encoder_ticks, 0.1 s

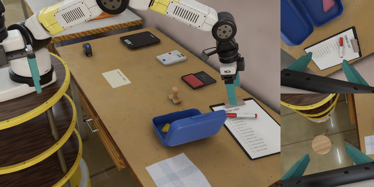R joints -30 17 1 92 -8 75 33, 511 47 389, 0 0 -100, 0 100 0, 110. L joints 41 50 -16 54 5 50 -13, 581 749 193, 19 28 -94, -64 76 9, 92. Camera 1099 67 776, -70 39 -60, 48 88 1
1709,2246,2054,3099,1952,2901,2422,110,2514,2612,1867,2666,2110,2620,1901,92

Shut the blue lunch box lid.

1709,2246,2054,3100,1952,2900,2422,110,2498,2629,1893,2571,2068,2797,1784,92
